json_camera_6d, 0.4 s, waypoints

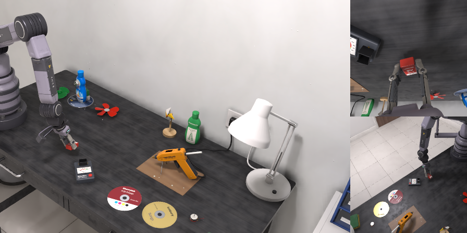R -402 106 1575, 14 66 74, -89 -24 38, 25. Camera 1060, 10 -83 -55
{"arm": {"position": [-0.402, 0.106, 1.575], "rotation": [-0.434, 0.709, -0.556, -0.890, -0.244, 0.384], "gripper": 0.025}}

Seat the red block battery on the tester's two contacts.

{"arm": {"position": [-0.374, 0.108, 1.539], "rotation": [-0.115, 0.398, -0.910, -0.990, 0.026, 0.136], "gripper": 0.013}}
